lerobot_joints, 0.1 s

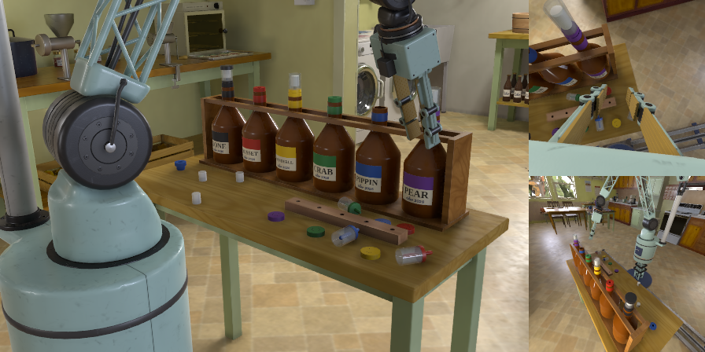R joints 16 23 124 15 12 -9, 721 -185 272, 37 -5 -93, -36 -93 -9, 51. Torso joints 148. Camera -404 -779 586, 68 66 -32, 69 -73 -3
{"j1.pos": 16.5, "j2.pos": 23.0, "j3.pos": 123.8, "j4.pos": 15.4, "j5.pos": 12.0, "j6.pos": -8.6, "grip.pos": 29, "t1.pos": 147.9}

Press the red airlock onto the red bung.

{"j1.pos": 16.3, "j2.pos": 24.7, "j3.pos": 130.9, "j4.pos": 16.6, "j5.pos": -0.1, "j6.pos": -6.5, "grip.pos": 30, "t1.pos": 147.9}
